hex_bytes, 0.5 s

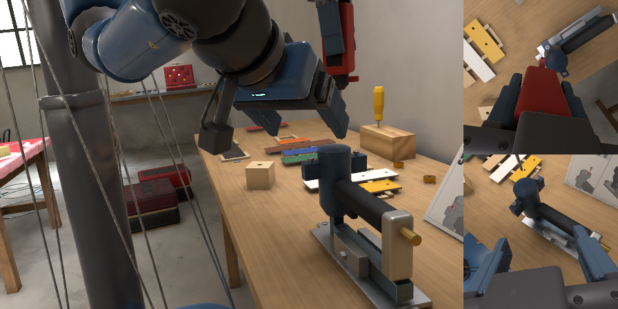R 80 87 451, 45 64 63, 81 0 -58, 79. L 177 1 626, 9 99 -6, -58 0 -82, 46. Base. Camera 328, -3 25 97, 99 11 0

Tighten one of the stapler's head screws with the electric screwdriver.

80080080080080080027A9328918948008008009CF800800800
